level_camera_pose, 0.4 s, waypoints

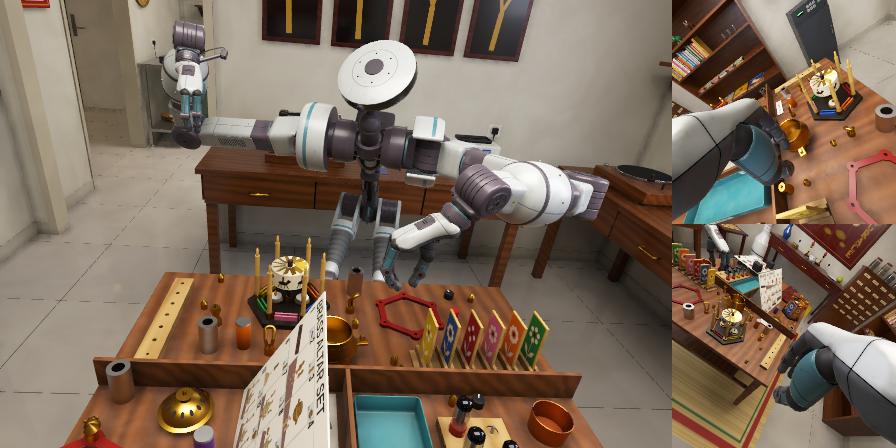R -382 321 1232, 0 100 0, 13 0 -99, 24, tips 21 35 153, 30 80 155, 6 81 154. L 194 512 786, -2 100 -2, 99 2 16, 20, tips 21 -38 153, 30 -78 154, 6 -78 154. Base. Camera 1475, 4 44 90, 100 -8 0
R404580558500600500513500401024t500500500i500500500m500500500 L549628446498600498599502516020t500500500i500500500m500500500 B500500500

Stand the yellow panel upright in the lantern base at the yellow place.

R405580558500600500513500401024t501499500 L566635439500600500600500506020
